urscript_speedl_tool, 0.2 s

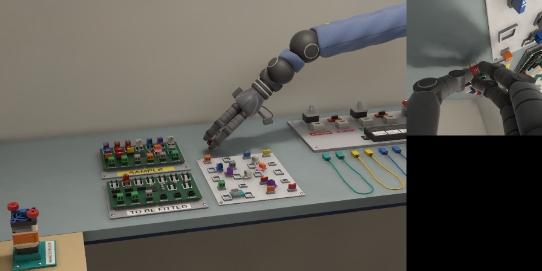R 22 738 1725, -71 67 -22, -9 -38 -92, 1, tips 0 -13 177, 15 15 179, -15 6 176. Base. Camera 774, 0 39 92, 100 1 0

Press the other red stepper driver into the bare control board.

speedl(in_tool([0.000, 0.000, 0.000, 0.00, 0.00, 0.00]), a=5)
rq_move(254)
set_thumb([0.000, 0.000, 0.000])
set_index([0.000, 0.000, 0.000])
set_middle([0.000, 0.000, 0.000])
set_base([0.000, 0.000, 0.00])
